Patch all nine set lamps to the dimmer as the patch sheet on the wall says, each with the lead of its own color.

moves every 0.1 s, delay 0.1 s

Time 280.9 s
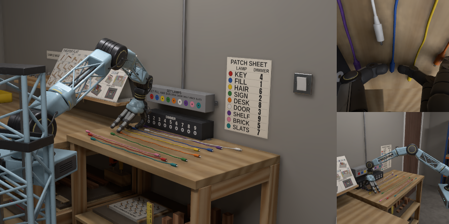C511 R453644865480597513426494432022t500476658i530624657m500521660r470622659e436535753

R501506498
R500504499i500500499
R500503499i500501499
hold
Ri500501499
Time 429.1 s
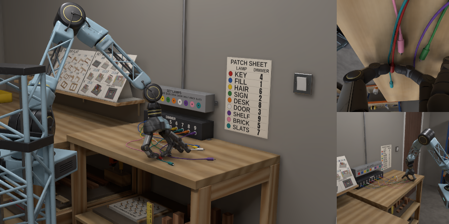C511 R491643724513597481587497548007t500483658i530625657m500513660r470625656e395500739

Rt500504499m500495500
Rt500503497i500499501m500493496r500499501
Rt500512492i500496504m500480486r500496504
Rt500520485i500492506m500468474r500493506
Rt500523483i500492507m500465470r500493506
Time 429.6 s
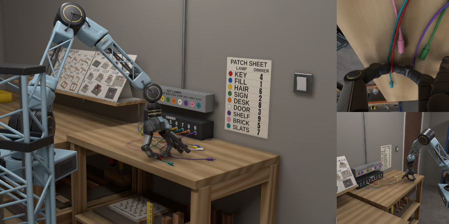C511 R491643724513597481587497548004t500483659i530621660m500511660r470622660e395500739

Rt500525482i500492506m500465471r500492506
Rt500526481i500492506m500465471r500492506
Ri500492506r500492506
Ri500492506r500492505
R500500500500500500500r500492505
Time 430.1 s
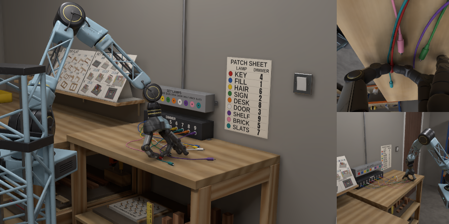C511 R491643724514597482587497548004t500484660i530615665m500511660r470610669e395499739

R500496500502500496500i500492505r500492505
R502492499504499492500i500494504r500492505
R512492498504493493500i500495503r500493504
R523497498503487496500i500494503r500496502
R520505497502490498500
